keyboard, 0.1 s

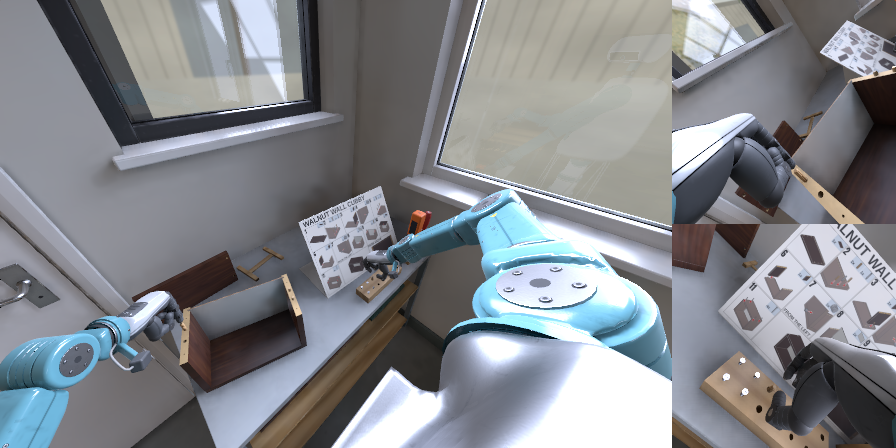R 144 657 564, 0 100 0, -70 0 71, 12, tips 17 28 106, 17 66 108, 7 44 74. L -371 493 289, 5 96 27, 7 27 -96, 0, tips 21 -44 80, 17 -48 124, 6 -44 74. Base. Head -44 37. Camera 1491, 0 59 80, 100 0 0

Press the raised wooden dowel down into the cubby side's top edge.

L> a1 f3
